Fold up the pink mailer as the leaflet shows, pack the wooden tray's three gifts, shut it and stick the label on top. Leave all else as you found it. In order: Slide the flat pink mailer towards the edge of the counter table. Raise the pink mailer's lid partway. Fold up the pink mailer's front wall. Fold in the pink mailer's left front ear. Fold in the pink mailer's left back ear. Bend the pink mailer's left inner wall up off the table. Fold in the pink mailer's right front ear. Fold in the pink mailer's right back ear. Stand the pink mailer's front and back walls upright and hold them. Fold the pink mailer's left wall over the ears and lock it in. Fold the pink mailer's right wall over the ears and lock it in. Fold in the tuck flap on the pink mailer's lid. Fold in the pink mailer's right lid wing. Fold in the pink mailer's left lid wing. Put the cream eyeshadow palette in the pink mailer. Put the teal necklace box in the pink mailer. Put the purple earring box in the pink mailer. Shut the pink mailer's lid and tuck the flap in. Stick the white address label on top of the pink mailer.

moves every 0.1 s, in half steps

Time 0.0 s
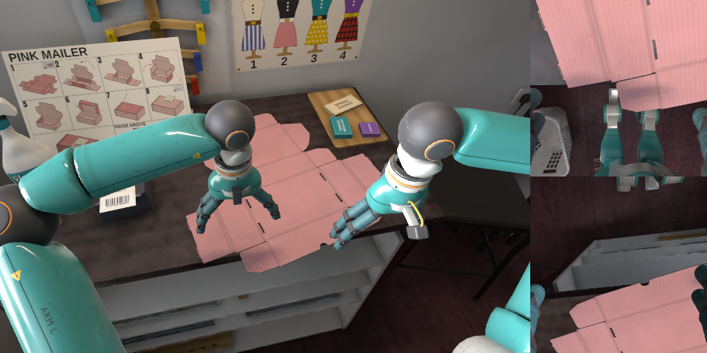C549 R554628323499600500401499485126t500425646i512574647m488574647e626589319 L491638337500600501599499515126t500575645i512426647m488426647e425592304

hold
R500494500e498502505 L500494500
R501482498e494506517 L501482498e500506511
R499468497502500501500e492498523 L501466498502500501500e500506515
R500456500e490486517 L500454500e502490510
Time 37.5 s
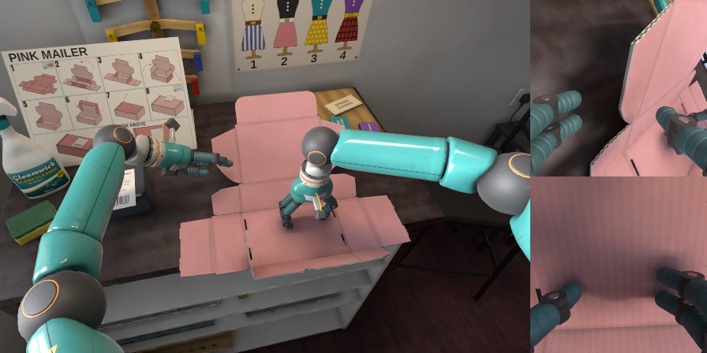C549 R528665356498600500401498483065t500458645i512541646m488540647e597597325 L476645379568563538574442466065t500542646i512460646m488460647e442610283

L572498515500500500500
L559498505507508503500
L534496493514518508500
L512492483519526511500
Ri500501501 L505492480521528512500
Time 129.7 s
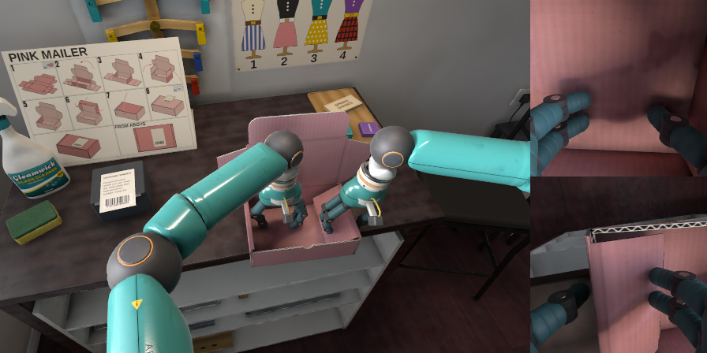C549 R548657346483599498402483487051t500466645i512534647m488534647e628596323 L512665353501600501401501487050t500534645i512468647m488466647e464606296

hold
Rt500504500i500499500 Li500490501
R505510504500500491500i500500499
R506516505501500483500t500504501i500501500e477490507
R506518505502500481500t500504500i500499500e473490507
R507518503502500481500t500505500i500500501e473496505 Lm500498501
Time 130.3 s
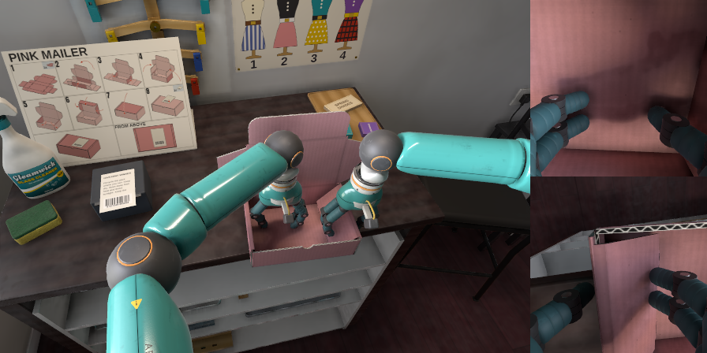C549 R549659347494600499401494487047t500471646i512534646m488534647e624595324 L512665353501600501401501487051t500534645i512466646m488466647e464607296

R507518503502500481500t500505500e472496505
R506518505501500483500t500505500 Lt500501501
R505514504501500487500t500505500
Rt500505500 Li500492502m500499501
R501504503t500505500
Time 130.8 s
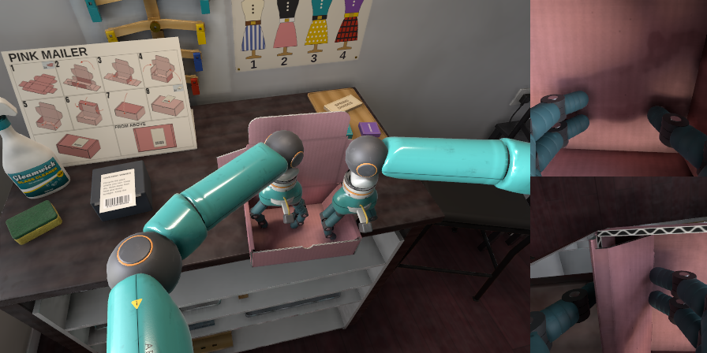C549 R551662347505600501401505487039t500478645i512535647m488534647e619595325 L512665353500600501401501487051t500534646i512466647m488466647e464607296

R501504503t500505500 Li500493502
Rt500505500
R503504503498500504500t500505500
R503502503498500510500t500505500 Li500493501
R503500503499500513500t500505500 Li500494501
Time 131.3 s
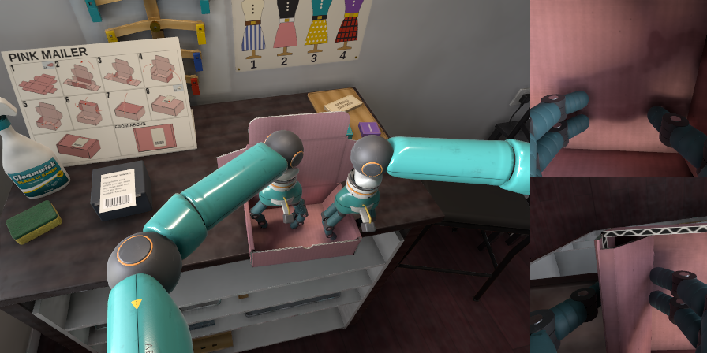C549 R551662347500600500401500487033t500485646i512535647m488535647e621595324 L512665353501600501401501487051t500534646i512466647m488466647e464607296

R503500503498500514500t500501499i500498499m500498499
R503498503497500516500t500509496i500490498m500489498
R503498503497500516500t500518491i500482496m500481496 Lm500500501
R503498503497500516500t500524487i500478495m500477494
R501498503497500516500i500484496m500482495 Li500494501
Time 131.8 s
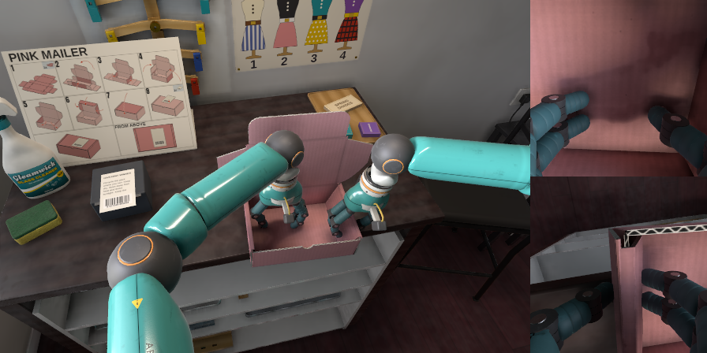C549 R552662347485599498402485487019t500490644i512526645m488526646e630597323 L512665353500600501401501487051t500535646i512466647m488467647e464607296

R499496502498500514500t500524487i500484496m500483495 Lt500500501m500499500
R498494504499500508500t500523488 Lt500499500
R497494503500500504500 Li500494501m500499500
hold
R495494502499500502500i500487496 Li500495502
